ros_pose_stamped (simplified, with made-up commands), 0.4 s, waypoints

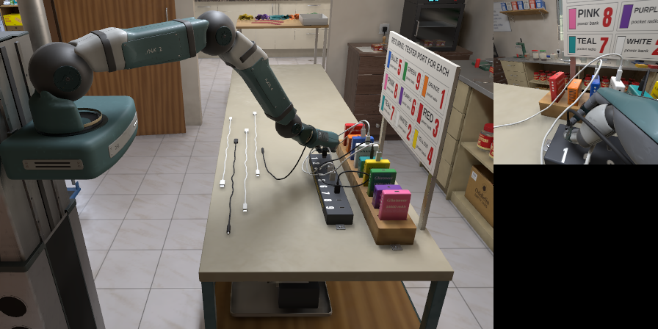R 663 450 67, 10 64 -76, 99 -9 6, 4, tips 15 32 125, 17 58 126, 7 44 64. Base. Camera 441 -782 639, -3 89 -45, 100 2 -1
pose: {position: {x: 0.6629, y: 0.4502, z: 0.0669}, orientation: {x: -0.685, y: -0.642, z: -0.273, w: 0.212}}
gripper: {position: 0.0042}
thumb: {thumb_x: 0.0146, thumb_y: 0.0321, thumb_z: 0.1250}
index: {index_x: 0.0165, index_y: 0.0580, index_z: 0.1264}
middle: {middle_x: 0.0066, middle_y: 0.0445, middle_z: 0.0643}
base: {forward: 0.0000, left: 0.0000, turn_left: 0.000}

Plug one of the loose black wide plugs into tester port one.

pose: {position: {x: 0.6629, y: 0.4505, z: 0.0657}, orientation: {x: -0.685, y: -0.642, z: -0.272, w: 0.212}}
gripper: {position: 0.0000}
thumb: {thumb_x: 0.0186, thumb_y: 0.0659, thumb_z: 0.1101}
index: {index_x: 0.0225, index_y: 0.0255, index_z: 0.1092}
middle: {middle_x: 0.0057, middle_y: 0.0443, middle_z: 0.0649}
